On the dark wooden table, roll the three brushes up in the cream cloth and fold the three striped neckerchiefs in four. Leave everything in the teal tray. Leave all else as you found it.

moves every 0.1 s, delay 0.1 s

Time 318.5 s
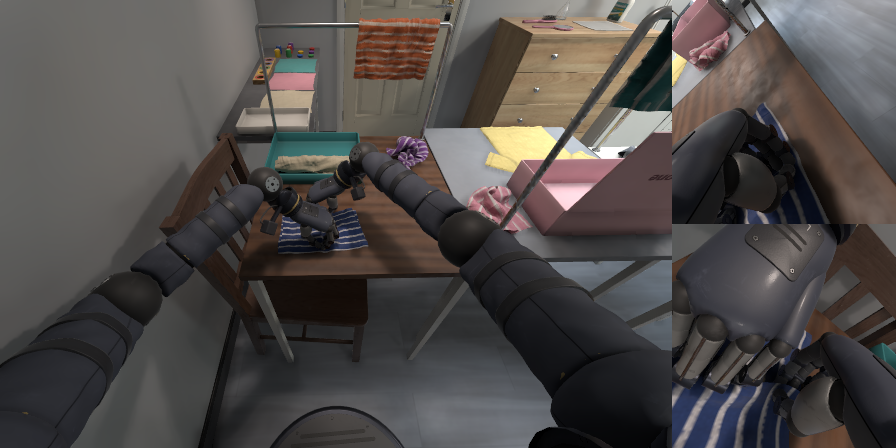C548 R490639379499600500400499500001t517545619i521559623m504562623r487563622l473565609e554584315 L489639354501600500400501499000t517454618i521443622m504438623r487437621l472435609e417598295 E496548

Rt500505499i500494499m500497500r500497500l500497500 Lt501493498i499506499m500504500r500503500l500503500
Rt500503500i500495499r500497500l500497500 Lt500496499i499504499r500503500l500503500
R500500500t500508497i499492497m500496499r500497500l500497500 Lt501489495i499508497m500505499l500503500
Rt500507498i499492498r500497500l500497500 Lt501492497i500508498r500503500l500503500
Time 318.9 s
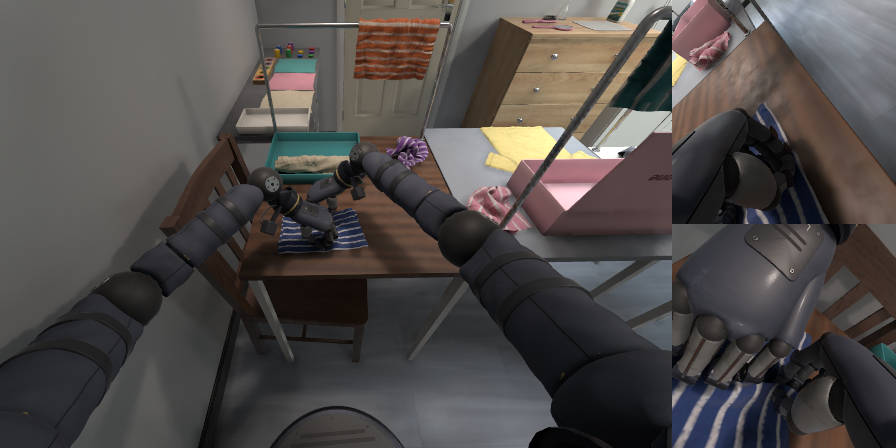C548 R490639379499600500400499500000t517545620i521559624m504559624r487559622l473561609e554584315 L489639354501600500400501499000t516453619i520444623m504442623r487441621l472439609e417598295 E496548

Rt500503499i499494498m500498500 Lt501497499i500505499m500502500l500503500
Rt500500501i500495499m500500501 Lt501501502i500504500m500500501r500502500
Rt499498501i500496499r500498500l500498500 Lt501504502i500503499r500502500l500502500
Rt499496502i500497500 Lt500514505i501495501m500495502r500494500l500494500
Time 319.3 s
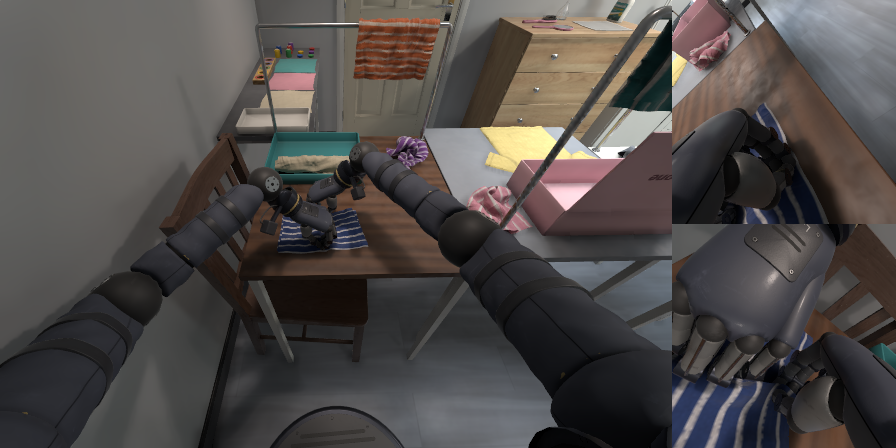C548 R490639379499600500400499500000t516545621i521559625m504558624r487556622l473558609e554584315 L489639354501600500400501499000t515453619i521444624m504445623r487444621l472442609e417598295 E496548

Rt499496502i500498500
Rt500496502i500499500r500499500l500499500
Rt500497501m500500501r500498500l500499500 Lt499505501
Rt500498501l500498500
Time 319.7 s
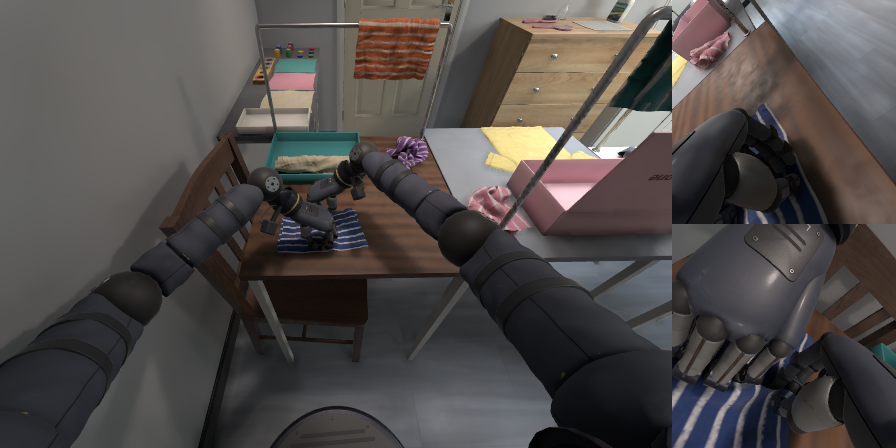C548 R490639379499600500400499500002t515540623i521557625m504558624r487554622l473556609e554584315 L489639354501600500400501499010t515465624i521440625m504440625r487439621l473437609e417598295 E496548

L500501500t499504500
Rt500498500
Rt500498500 L500500500t500506501i500498500m500497500r500498500l500498500
Rr500501500l500501500 L500497500t500506501
Rt500502501i500497501m500496500r500495500l500495500 L500494500t500508501i500496500m500495500r500496500l500496500
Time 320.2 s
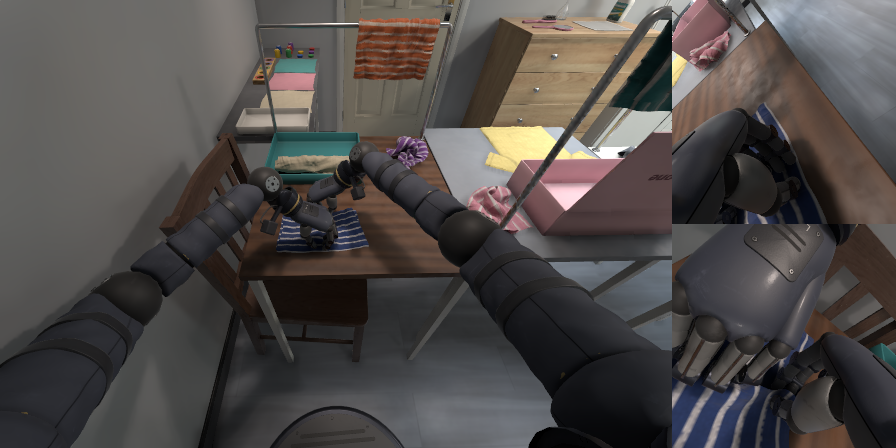C548 R490639379499600500400499500003t515539623i521556625m504557625r487553622l473554609e554584315 L489639354501600500400501499014t515468624i521439625m504439625r487438621l473436609e417598295 E496548

R500500500 L500492500t500504500
Ri500496500m500496500r501494500 L500492500i500495500m500495500r500495500l500495500
Rt500505500i500494499m500495500 L500493500
Rt500506500i500493499m500495500 L500494500t500503500i500495500m500495500r500495500l500495500
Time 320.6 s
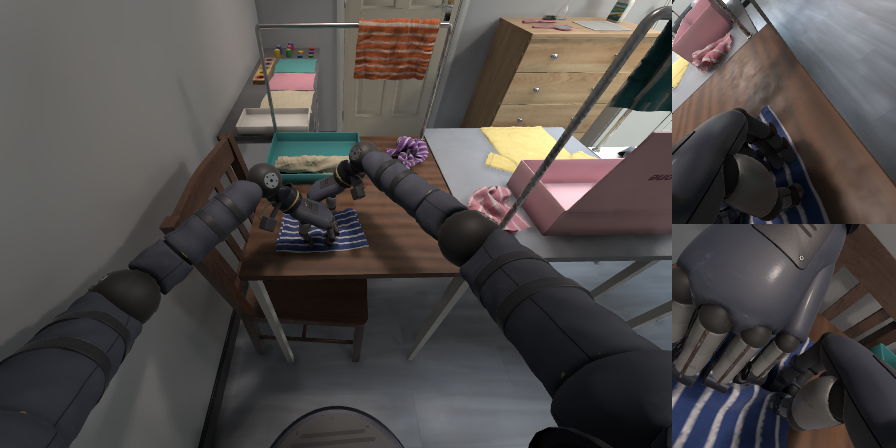C548 R490639379499600500400499500000t515539625i521555626m504554625r487548622l473550610e554584315 L489636354501600500400501499025t515474625i521434625m504434625r487434621l473432609e417597295 E496548

Rm500494500 L500495501
Rt500504499i500495499m500498499 L500495501t500504500i500496500m500496500r500496500l500496500
Rt502522492i499487495m501493496 L500495501t500504500i500496500m500497500r500497500l500496500
R501501500t504537482i498480491m501489494 L500496500t501504500i500496500m500496500r500496500l500496500
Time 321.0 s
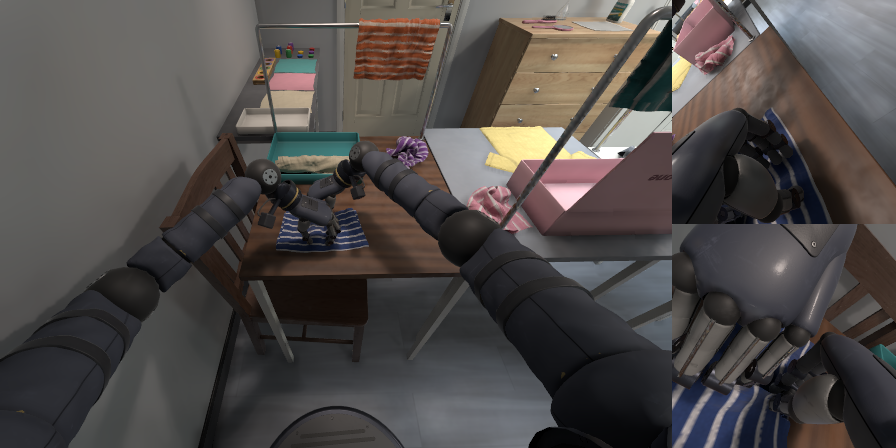C548 R490638379499600500400499500000t515539626i522553626m504552627r488547622l473549609e554584315 L489633354501600500400501499033t514477625i521429625m504429625r487429621l473427609e417596296 E496548

R501497500t506546474i496475488m501486493 L500497499t501504500i499496500m500496500r500496500l500496500
R500493499i497476488 L500497499t500504500i499496500m500496500r500496500l500496500
R499490499 L500497499t500504500i500496500m500496500r500496500l500496500
R499490499m498486492 L500497498t500504500i500496500m500496500r500496500l500496500
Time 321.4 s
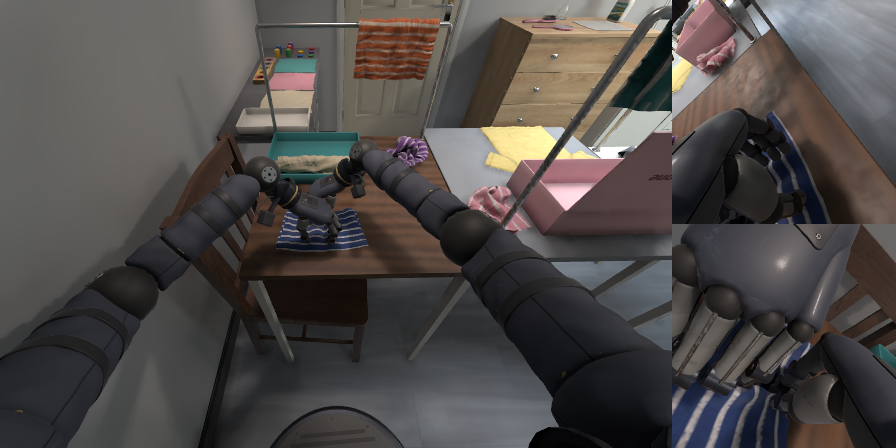C548 R490637379499600500400499500000t515541625i522551626m507552626r488546622l473549609e555583315 L489632354501600500400501499042t515482624i521424625m504424625r487424621l473422609e416596296 E496548

R500490499 L500497498t500504500i500496500m500496500r500496500l500496500
R500490499i497475487 L500497499t500504500i500496500m500496500r500496500l500496500
R499490499e504493503 L500497499t500504500i500496500m500497500r500496500l500497500
R499490499 L500497498t500504500i500496500m500496500r500496500l500497500
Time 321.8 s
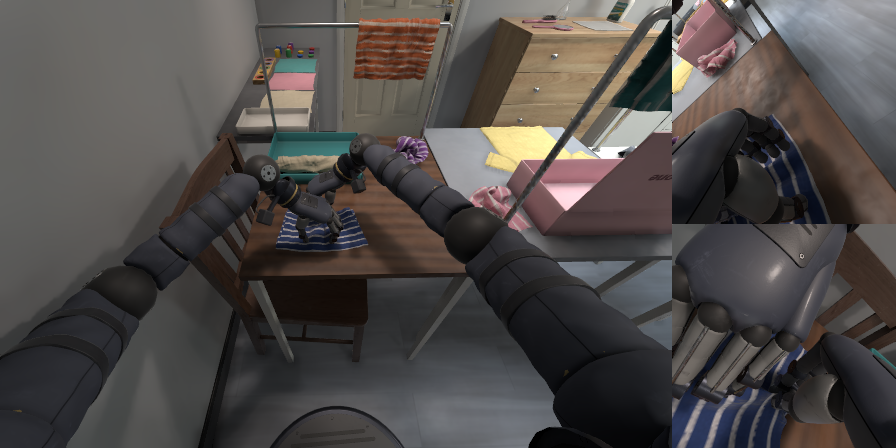C548 R490633378499600500400499500000t513543625i521552626m502551626r488546622l473549609e556582315 L489631353501600500400501499052t515486625i521419625m504419625r487419621l473416609e416595296 E496548

R499489499 L500497498t500504500i500497500m500496500r500496500l500497500
R500491499 Lt500503500r500498500
R500495500 L500499499m500499500
hold
